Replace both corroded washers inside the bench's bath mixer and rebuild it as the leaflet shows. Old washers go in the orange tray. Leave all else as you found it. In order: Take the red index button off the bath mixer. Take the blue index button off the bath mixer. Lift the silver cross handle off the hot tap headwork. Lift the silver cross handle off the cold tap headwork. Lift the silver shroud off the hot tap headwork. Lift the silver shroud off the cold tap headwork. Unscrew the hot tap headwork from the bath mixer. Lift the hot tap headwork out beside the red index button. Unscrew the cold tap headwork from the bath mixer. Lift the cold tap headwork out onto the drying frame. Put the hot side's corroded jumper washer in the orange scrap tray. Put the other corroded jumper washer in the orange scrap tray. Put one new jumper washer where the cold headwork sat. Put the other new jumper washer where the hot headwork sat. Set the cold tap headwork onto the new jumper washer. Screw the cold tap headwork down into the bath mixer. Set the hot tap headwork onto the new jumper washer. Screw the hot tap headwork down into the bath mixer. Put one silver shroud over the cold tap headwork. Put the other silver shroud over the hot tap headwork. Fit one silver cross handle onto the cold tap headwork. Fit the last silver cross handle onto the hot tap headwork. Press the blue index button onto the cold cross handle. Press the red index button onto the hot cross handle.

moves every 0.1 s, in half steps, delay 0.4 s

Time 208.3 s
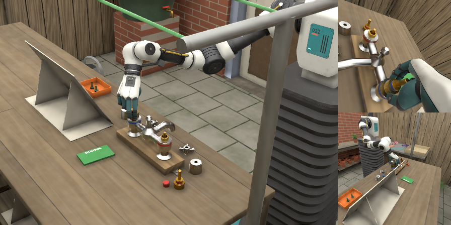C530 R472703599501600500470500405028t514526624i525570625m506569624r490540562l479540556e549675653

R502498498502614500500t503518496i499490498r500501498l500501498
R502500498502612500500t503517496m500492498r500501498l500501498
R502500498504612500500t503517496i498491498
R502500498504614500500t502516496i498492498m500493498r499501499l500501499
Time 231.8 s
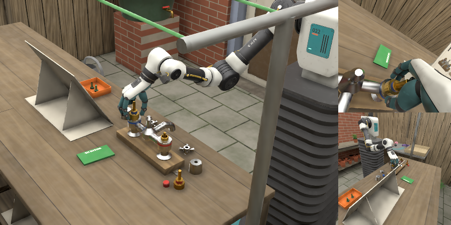C530 R473704598500600500407500464041t515519624i524575626m506575626r490540566l478539560e560686645

Rt501504499i499496499m500497498
Rt502522493i498489496m499490494r500501498l501501498
Rt504536485i497481493m499482491r500500497
R504498500500504500500t505542481i497477491m499478490l501500497
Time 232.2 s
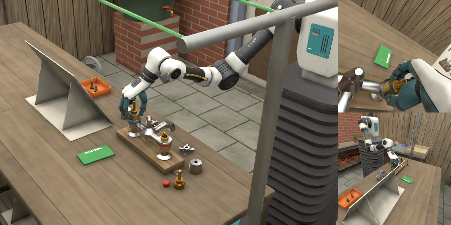C530 R473704598500600500407500464030t515523625i525568627m506569627r490540566l478539560e560686645

R504498500500514500500t505542480i496475491m500477490r500500497l501500497
R504498500500526500500r500500497
R504498500502534500500r500500497l500500498
R504498500502538500500r500500497l500500498
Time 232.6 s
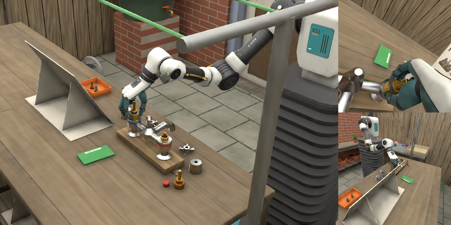C530 R473704598500600500407500464028t515526624i524568626m506569625r490540564l479540558e560686644

R502498502502540500500t509540481i495477491l500500498
R504498504500542500500t512539482i496478492r500501497l500501498
R503498506502544500500t515538483i496480492l500501498
R503496508502544500500
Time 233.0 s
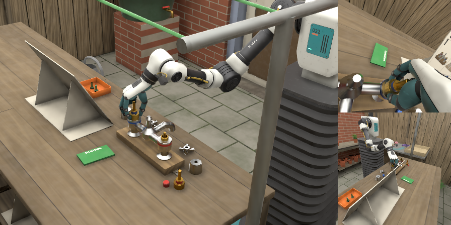C530 R473704598500600500401500486027t509527624i525566626m508570626r490540560l479539555e562686639

R503496508502544498500t519536485i494482493m496476490r500501499l500501499
R505496509502546498500t522535485i494483494l500501499
R507496511502546498500t526535486
R507496513504542500500t528534486i495485494m495476490r499501499
